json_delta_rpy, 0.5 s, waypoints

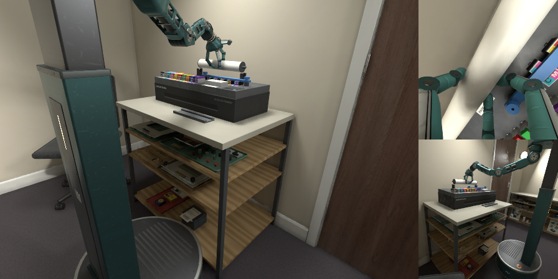R 726 243 1009, 30 0 -95, -95 1 -30, 49, tips 0 -51 153, 21 12 148, -21 12 148. Base. Camera -306 -684 1107, 67 64 -38, 70 -72 2

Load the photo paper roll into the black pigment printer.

{"arm": {"position": {"x": -0.4, "y": 0.8, "z": -10.8}, "rotation": {"roll": -0.1, "pitch": -0.3, "yaw": 0.0}, "grip": 0.23, "thumb": {"thumb_x": 0.0, "thumb_y": 36.7, "thumb_z": -9.9}, "index": {"index_x": -18.9, "index_y": -10.9, "index_z": -10.5}, "middle": {"middle_x": 20.1, "middle_y": -11.1, "middle_z": -11.0}}, "base": {"forward": 0.1, "left": 0.0, "turn_left": 0.0}}
